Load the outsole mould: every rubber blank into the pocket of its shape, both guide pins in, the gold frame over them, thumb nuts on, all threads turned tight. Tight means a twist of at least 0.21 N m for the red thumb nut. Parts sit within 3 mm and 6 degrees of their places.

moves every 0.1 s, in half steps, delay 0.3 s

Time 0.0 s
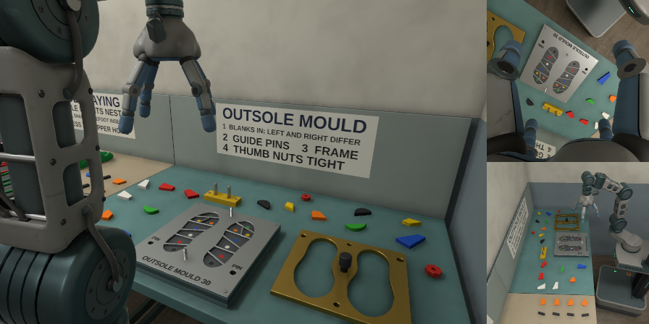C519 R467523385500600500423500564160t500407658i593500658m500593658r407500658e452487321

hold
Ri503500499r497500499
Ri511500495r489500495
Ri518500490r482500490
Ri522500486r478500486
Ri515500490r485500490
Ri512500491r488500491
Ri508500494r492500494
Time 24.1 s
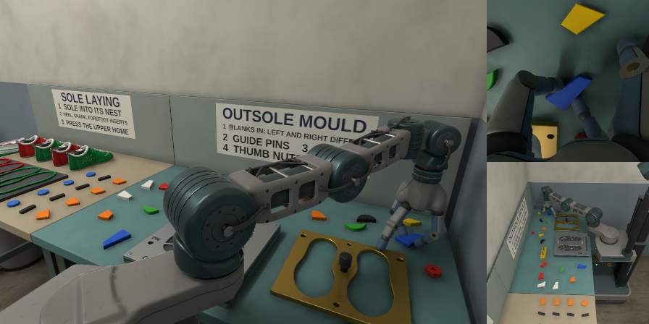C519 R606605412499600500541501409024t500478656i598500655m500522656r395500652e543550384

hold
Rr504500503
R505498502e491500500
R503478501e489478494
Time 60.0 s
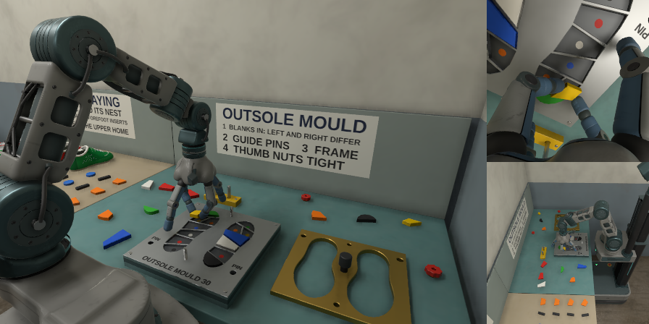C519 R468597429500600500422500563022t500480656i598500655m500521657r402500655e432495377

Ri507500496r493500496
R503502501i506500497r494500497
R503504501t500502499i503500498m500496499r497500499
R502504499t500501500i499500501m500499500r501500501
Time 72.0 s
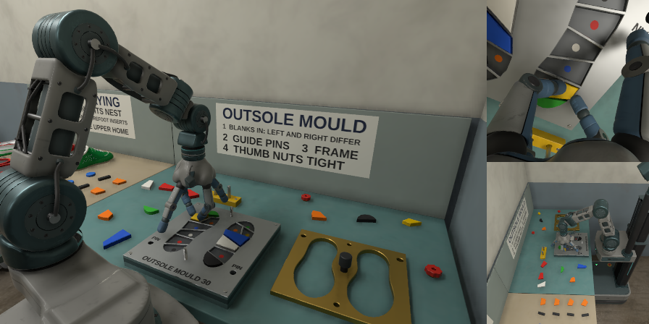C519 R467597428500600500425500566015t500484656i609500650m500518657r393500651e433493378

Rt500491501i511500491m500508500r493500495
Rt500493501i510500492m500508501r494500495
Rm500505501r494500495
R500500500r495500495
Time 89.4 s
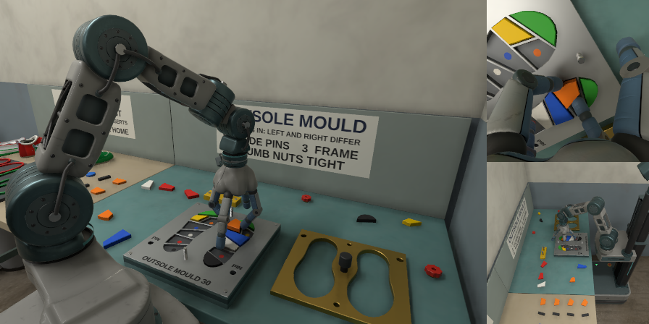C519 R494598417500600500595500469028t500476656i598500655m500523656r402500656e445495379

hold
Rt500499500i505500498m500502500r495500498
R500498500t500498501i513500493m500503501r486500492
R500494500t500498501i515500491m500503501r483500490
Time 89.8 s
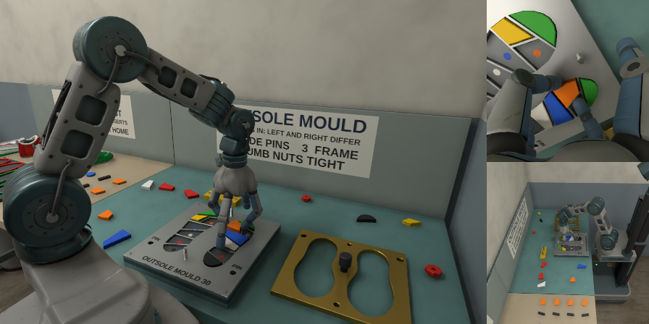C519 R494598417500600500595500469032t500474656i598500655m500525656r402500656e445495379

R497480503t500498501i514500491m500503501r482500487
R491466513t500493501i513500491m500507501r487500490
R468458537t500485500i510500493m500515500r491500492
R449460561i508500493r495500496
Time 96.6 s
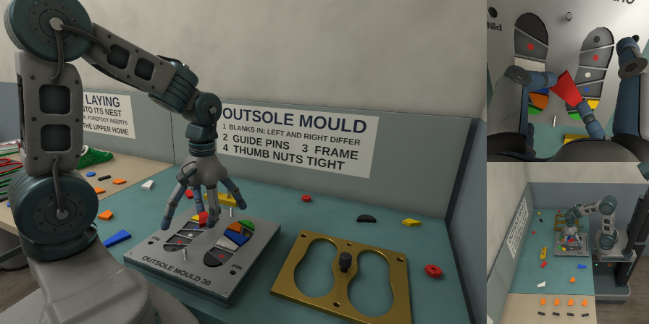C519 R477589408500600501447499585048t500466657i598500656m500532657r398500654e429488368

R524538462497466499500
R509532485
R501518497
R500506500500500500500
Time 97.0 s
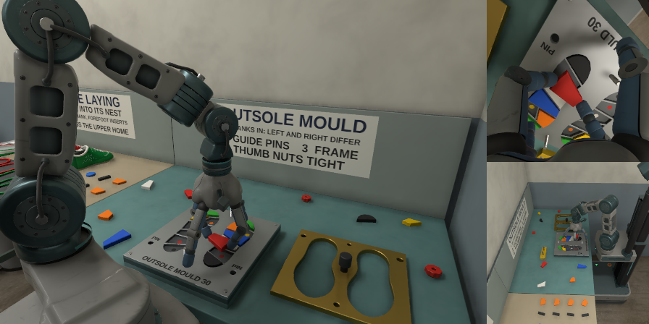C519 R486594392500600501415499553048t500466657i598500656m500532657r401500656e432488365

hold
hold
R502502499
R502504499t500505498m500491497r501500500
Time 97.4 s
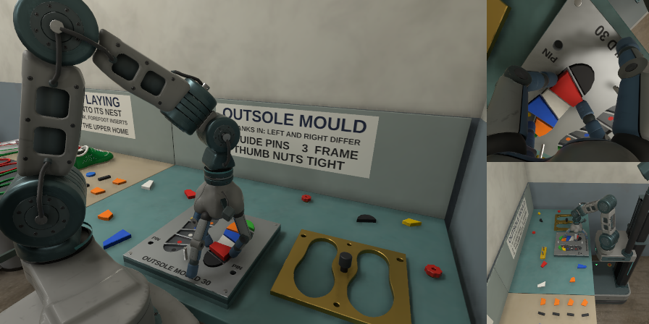C519 R487597391500600500414500551048t500466657i598500656m500532657r402500656e435489366

R502504499t500502499m500497499
Rt500499500m500501500r499500500
Rt500497500m500503500r499500500
Rt500495500m500505500
hold
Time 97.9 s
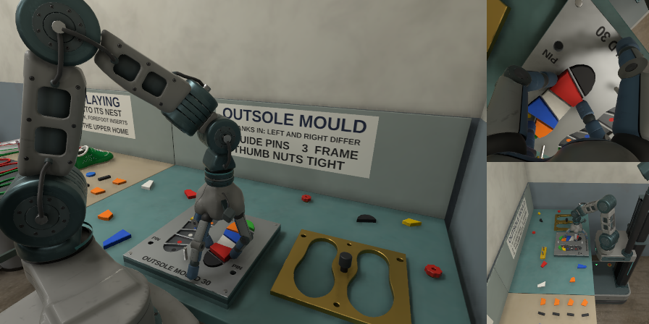C519 R487598391500600500414500551048t500465657i598500656m500532657r403500656e435489366

Rt500498500i506500497m500504500r494500497
Ri515500491m500503500r486500492
Ri520500487r485500491
Ri517500489r487500491
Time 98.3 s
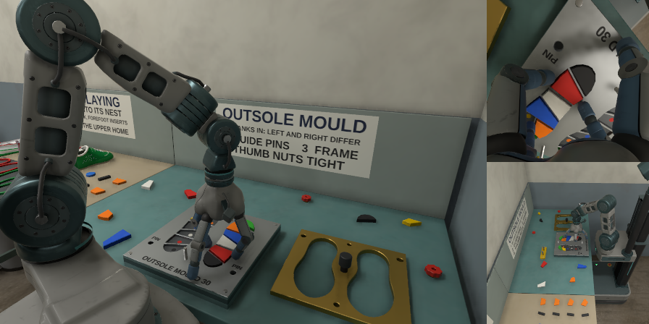C519 R487598391500600500414500551058t500461657i598500656m500537657r401500656e435489366

R498496501i513500491r490500492
R490484507500504500500i508500494r491500492
R475474514500508500500t500499500i505500496r492500493
R448474531500514500500t500502500i502500498m500495499r496500497
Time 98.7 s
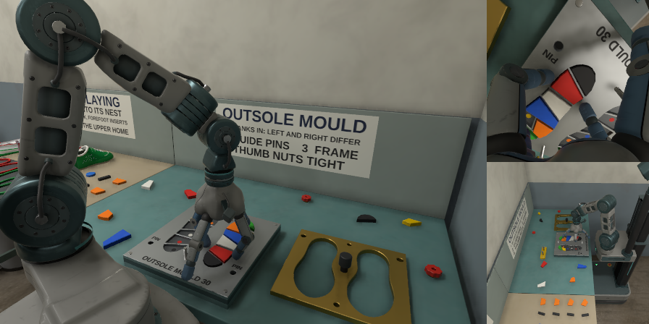C519 R487598391500600500414500551061t500460657i616500645m500540657r387500647e435489366

R422480547500522500500t500499500i501500499m500500501r497500498
R404490555500526500500t500502500m500496499r500500501
R397496558500528500500t500500501i501500499m500502501r499500499
R393500560501530502500
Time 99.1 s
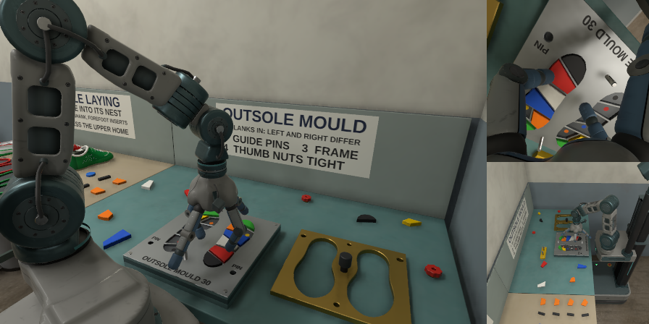C519 R481593395500600500417500556060t500460657i623500639m500539657r377500639e429488364

R394500562501530502500
R397500563501530502500m500501500
R397500563501528502500
R394502562501528502500
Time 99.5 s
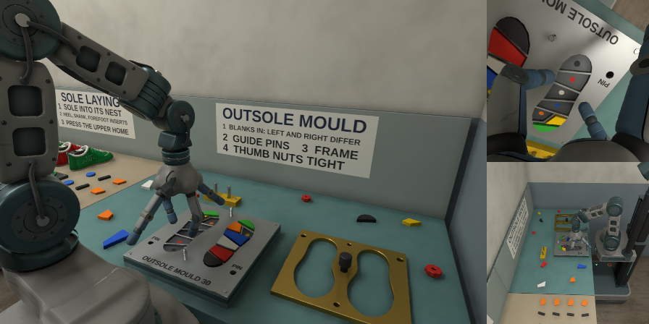C519 R460592407501600500431501572059t500461658i624500638m500539657r376500639e421487360

R394500562501530502500
R397500563501530502500
R397500563501530502500e475520536
R397502563501528502500
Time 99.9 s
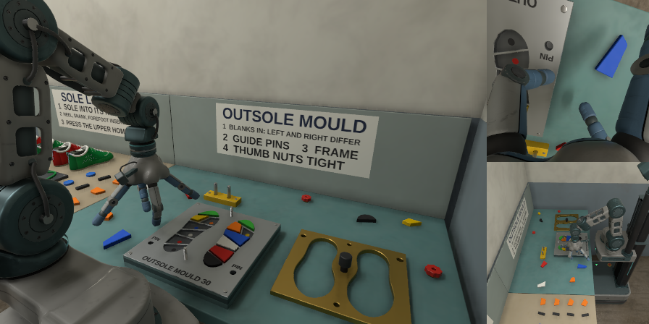C519 R437592420501600500448501585060t500461658i624500638m500539658r376500638e417488362

R400506559503528501500
R411520554503526501500
R424532546501522502500
R451538532501514502500
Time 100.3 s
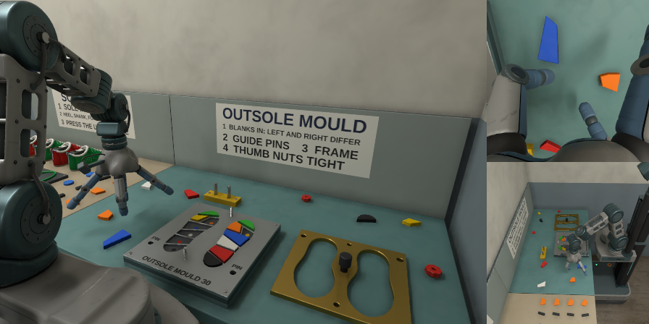C519 R414592433501600499468501595060t500461658i624500638m500539658r376500638e412492371

R480538518
R496524506503502503500
hold
hold
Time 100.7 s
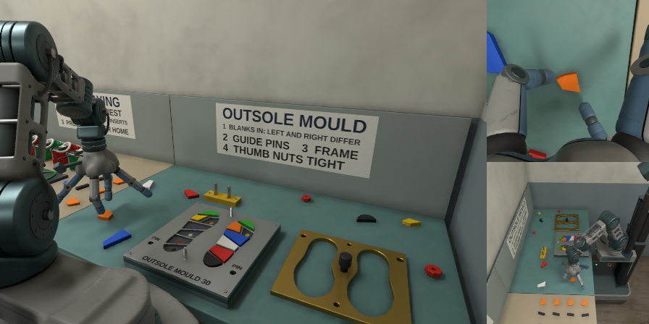C519 R398598442501600499483501599060t500461658i624500638m500539658r376500638e406497380

R503500501500500500500
R503502501t500501500m500499500
R503512501t500504499i498500502m500494499r501500501
R503520501t500503500i499500500m500496500r500500499
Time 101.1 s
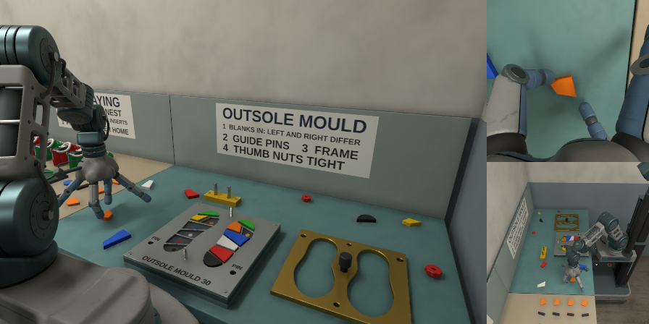C519 R397601443500600500484500599060t500461658i624500638m500539658r376500638e406498382

R503522501t500504499i499500501m500495499r501500500
R500516500t500504500i501500499m500496500r499500499
R500508500t500505500m500496500
Rm500496500
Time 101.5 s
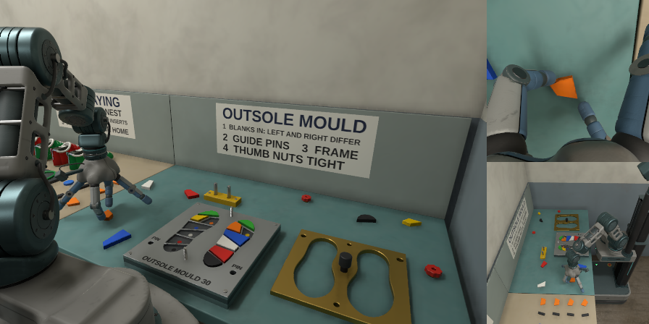C519 R398603443500600500484500599053t500463657i623500639m500536657r377500639e406499383

Rt500501499r501500501
R500502500t500504498i496500504m500493497r505500504
Rt500507497i493500506m500489495r507500506
R502498499m500490496r507500506
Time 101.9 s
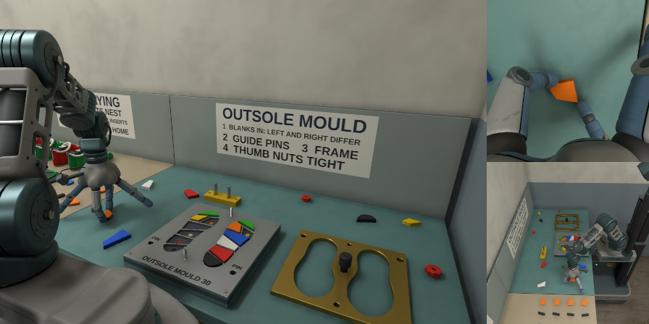C519 R398605443500600500484500599046t500468658i624500638m500532657r376500638e406499384

R504482498500498500500t500507498i493500505m500490497r507500505
R510466498500494500500i493500505r507500505
R533452491500480500500i493500505r507500505
R561448485500466500500i493500505r507500505
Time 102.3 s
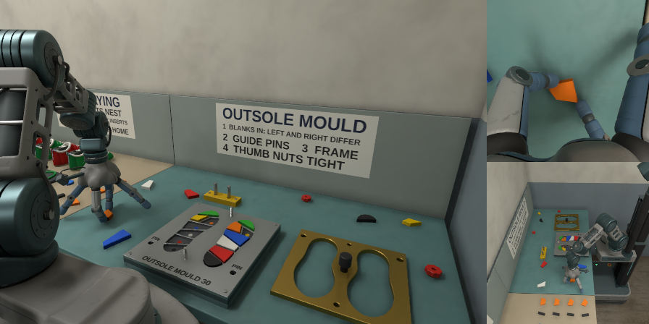C519 R398605443500600500484500599043t500469656i618500643m500530656r382500644e406499384

R587462480500452500500i493500505m500490496r507500505
R604480477498442501500i493500504r507500504e536484477
R610494476497438499500i493500504r507500504
R611498473499436498500i494500503r506500503
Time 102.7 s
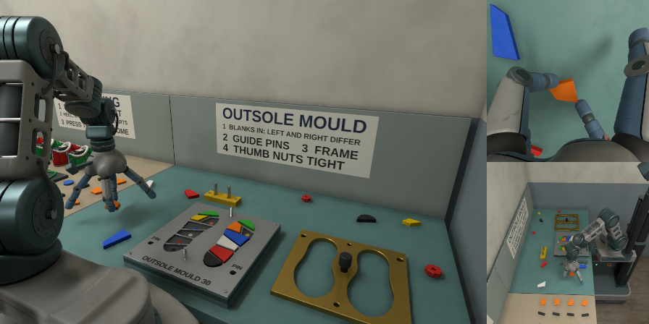C519 R407595441500600501466499594042t500469656i610500649m500530657r391500649e410495379

R614500474500434500500i494500503r506500503
R613500472500434500500
R611500473499434498500i496500502r504500502
R611500473499434498500
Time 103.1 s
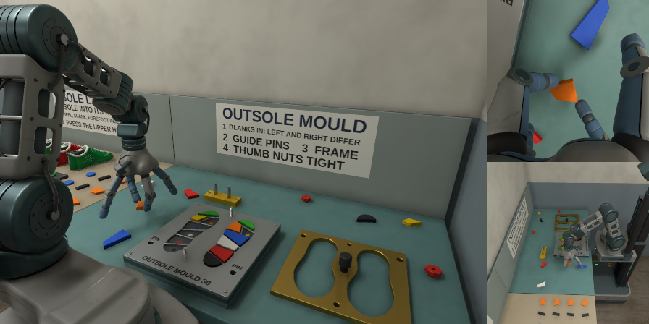C519 R431594435499600500427499569042t500469656i602500654m500530656r398500654e418492375

R612500475499436498500
R609502474499438498500
R599504476499444498500e536506512
R584506481500452500500
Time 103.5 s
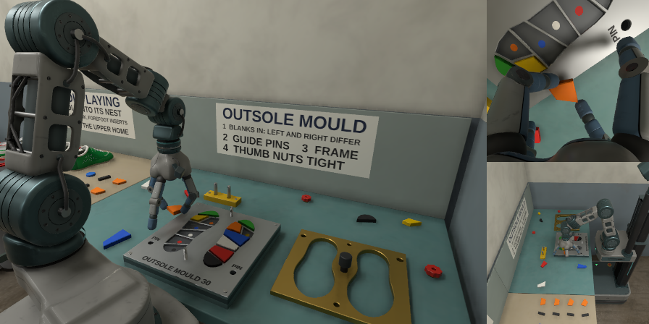C519 R455594430499600500404499527042t500469656i598500656m500530656r402500656e427490375

R553510487502468499500
R528514494501482497500
R508510498
hold
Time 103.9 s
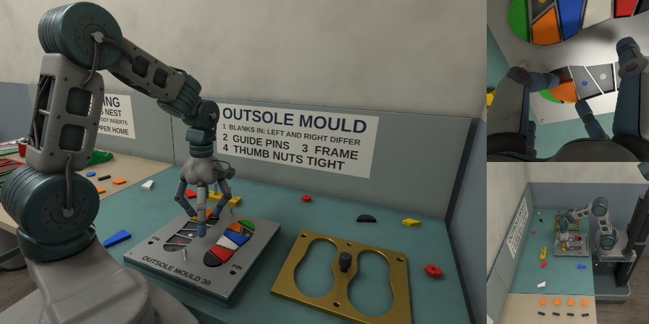C519 R474595425499600500401499489042t500469656i598500656m500530656r403500656e435491378

R500500500
hold
hold
hold
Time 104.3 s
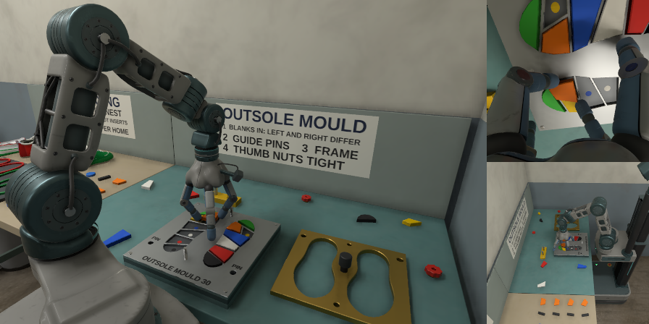C519 R477597425500600500401500484042t500469656i598500656m500530656r403500656e437491379

R500502500
R500502500500502500500t500505499m500492498
R500502500t500502499m500497499
Rt500499500m500501500
R500502500t500497500m500503500
Rt500497500m500503500
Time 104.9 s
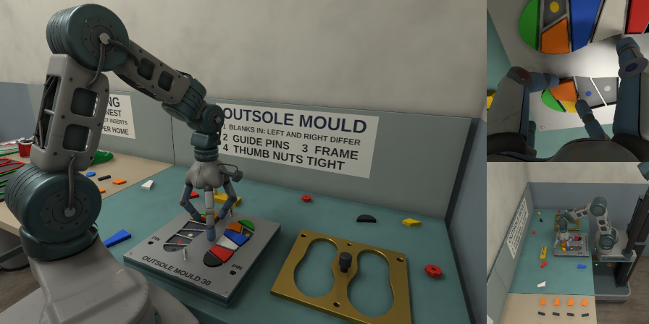C519 R476597425500600500401500484042t500469657i598500656m500530656r403500656e437491379

hold
Ri509500495m500502500r491500495
Rt500498500i515500491m500503500r483500490
Ri515500491r480500487
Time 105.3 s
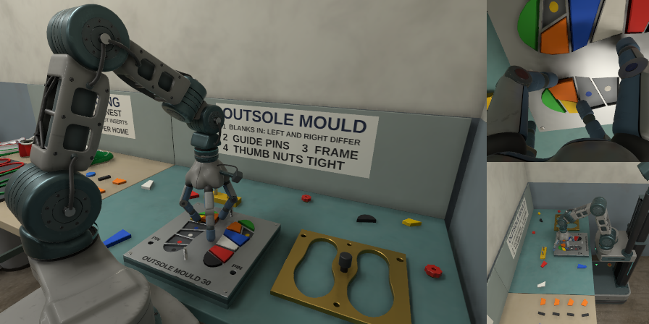C519 R476597425500600500401500485048t500466657i598500656m500533657r403500656e437491379

R500498500t500498501i514500490r483500488
R499496498500502500500i511500492m500501501
R492486497500510500500i509500493r493500495
R480476496501522502500t500494500m500507500r496500496
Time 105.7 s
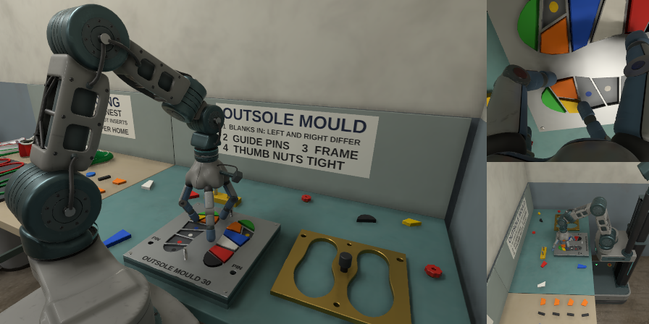C519 R476597425500600500401500485053t500464657i610500649m500536657r389500648e437491379

R464476494503544501500t500489500i504500496m500511500
R451482489503562501500
R444488488502570499500t500495500i502500498
R442492489502572499500i501500500
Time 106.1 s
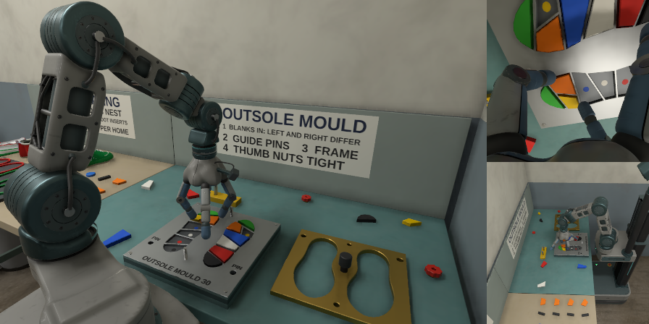C519 R474594424500600500400500493057t500462658i621500641m500538658r377500639e435490377

R440498490502572499500
R441500487502572499500
R441500487504572498500
R442500489504572498500
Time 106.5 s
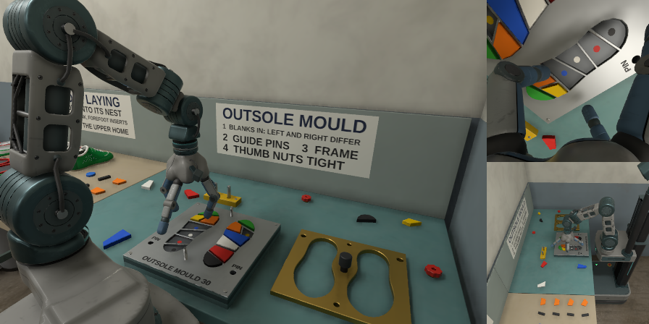C519 R463591422501600502409500541076t500452658i624500638m500547657r376500638e427488370

R442500489501572497500
R442500489501572497500i500500499
R442500489501574497500
R442500489501574497500
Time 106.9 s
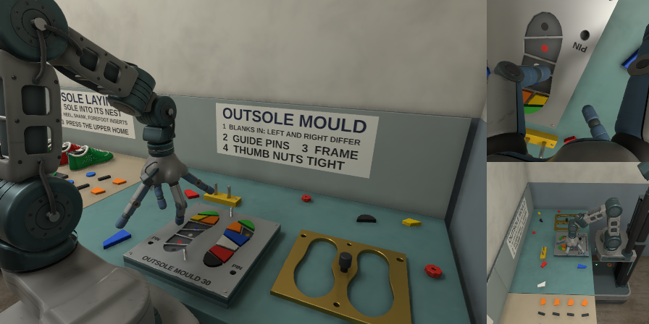C519 R450591419504600503443500582076t500452658i624500639m500547657r376500638e420488363

R442500489499572498500
R441502487499572498500
R442504489499572498500
R442510489499572498500
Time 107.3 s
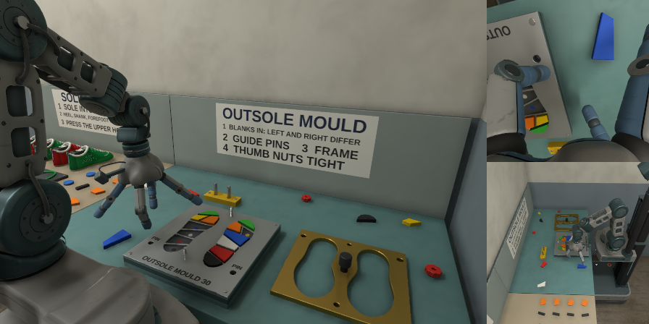C519 R438591417508600501494500600076t500452658i624500638m500547657r376500638e415487359

R445522490499572498500
R449534490499566498500
R464540494500546500500e489514520
R481536498500522500500
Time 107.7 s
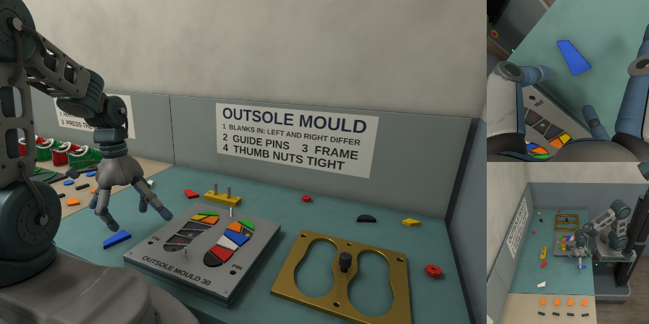C519 R426592414509599495546500589076t500452658i624500638m500547657r376500638e412488358

R495520498500508500500
R500506500
hold
hold
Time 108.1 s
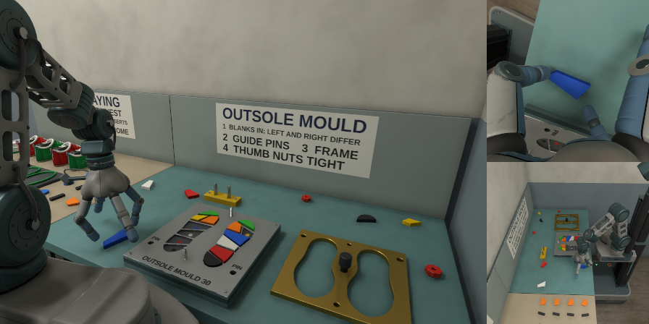C519 R418600413508599492573500568076t500452658i624500638m500547657r376500638e410490362

R502510499t500501500m500499500
R502522499t500504499i499500501m500494499r501500501
R500522500t500503500i500500499m500497500r500500499
R500516500t500503499i499500500m500495499r501500500
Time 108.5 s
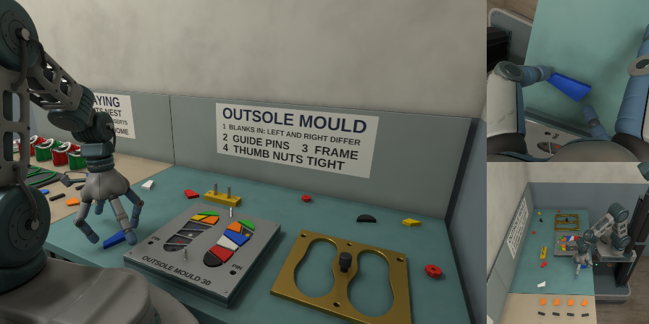C519 R417601413508599492574500567076t500452658i624500638m500547657r376500638e410490363

R500508500t500504500i501500499m500496500r499500499
Rt500504500m500496500
Rt500504501m500496501
Rt500500501m500499500
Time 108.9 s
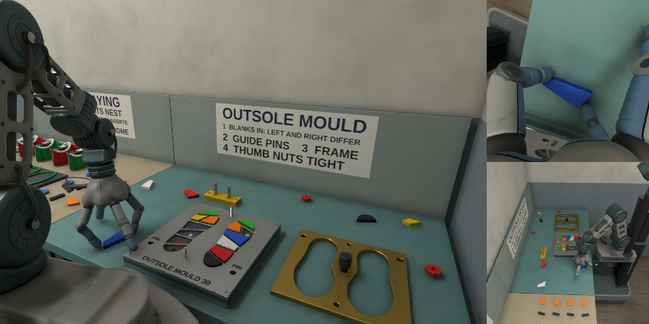C519 R418605413508599492574500567069t500456657i623500639m500544657r377500639e410491365

Rt500503499i498500502m500495499r502500502
Rt500506498i493500506m500490497r507500506
Rt500508497m500488496
R500498500t500507498i493500506m500489497r507500506
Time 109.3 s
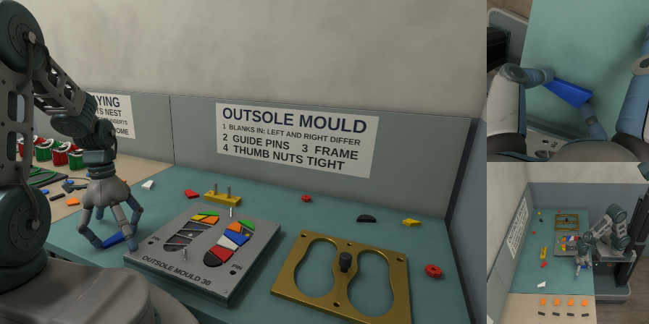C519 R417605413508599492574500567063t500458658i624500638m500540657r376500638e410491365

R500482500t500508498i493500505m500488497r507500505
R503462501500496500500i493500505r507500505
R519442502500480500500i493500505r507500505
R537434503500460500500i493500505r507500505
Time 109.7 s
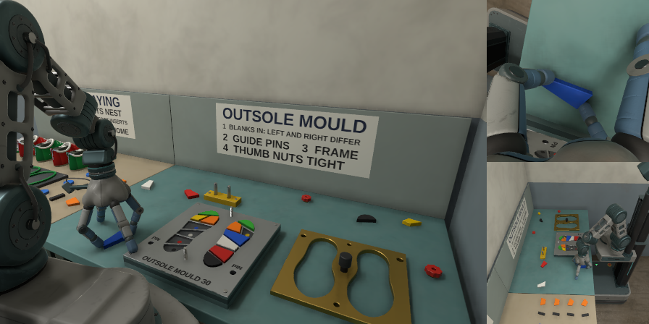C519 R418605413508599492574500567059t500460657i617500644m500538657r383500644e410491365

R555452505500442500500i493500505r507500505
R565478507498430501500i493500504r507500504
R572494509498424501500
R571498507500422500500
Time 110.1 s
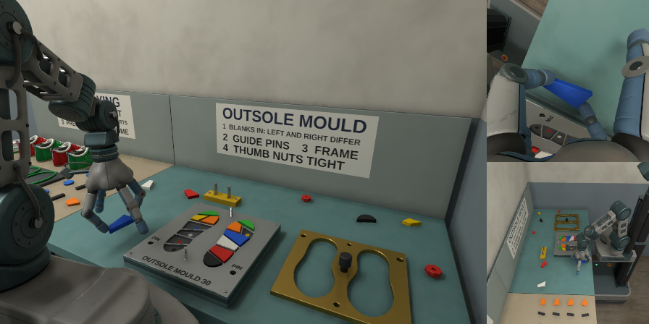C519 R423593413509599494558499581058t500461657i609500650m500538657r391500650e411489358

R571500507501422497500i497500501r503500502
R571500507499424498500i496500502r504500502
R571500507499424498500
R570500508500422500500i496500502r501500500
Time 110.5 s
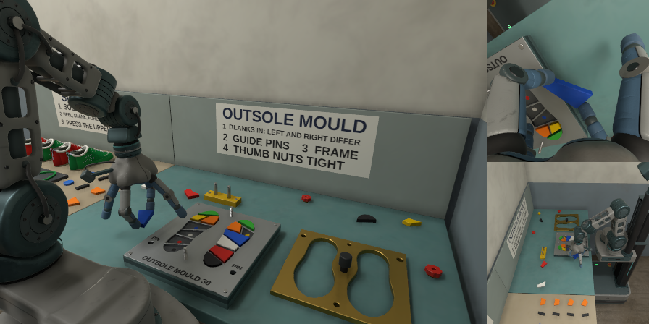C519 R438591415510599500506500600058t500461657i603500653m500538657r397500653e414488357

R570500508500422500500r501500500
R572500509500424500500r502500501
R570502508502426499500
R562504507502432499500
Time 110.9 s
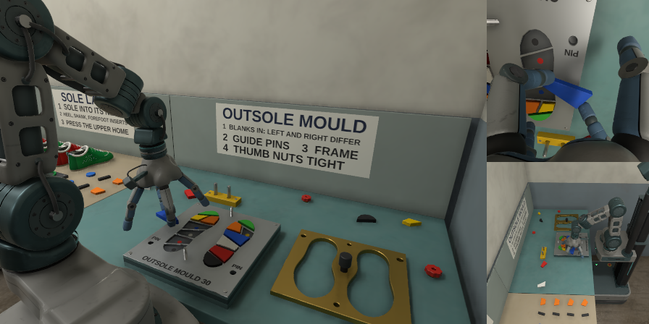C519 R453591417509599505451500587058t500461657i598500656m500538657r400500655e418487359

R544512504499452498500
R523516503499474498500
R509510500502490499500
hold
